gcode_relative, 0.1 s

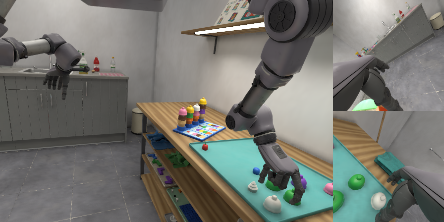R -116 -491 854, 0 0 -100, -87 -50 0, 84, tips 15 -3 125, 25 96 126, 5 96 125, -11 40 66, -27 38 59. L 312 333 1008, 9 21 -97, -76 -61 -21, 96, tips 15 12 123, 26 -105 124, 5 -106 125, -16 -106 122, -40 -102 103. Base. Camera -623 -117 1211, 96 -5 -27, -3 -100 8

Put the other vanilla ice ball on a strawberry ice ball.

T1 G91 G1 X0.4 Y0.9 Z-11.0 A0.0 B0.0 C0.0 S74.9
T1 M100 (thumb) 0.0 4.0 0.0
T1 M100 (index) -1.0 -3.0 0.0
T1 M100 (middle) 0.0 -4.0 0.0
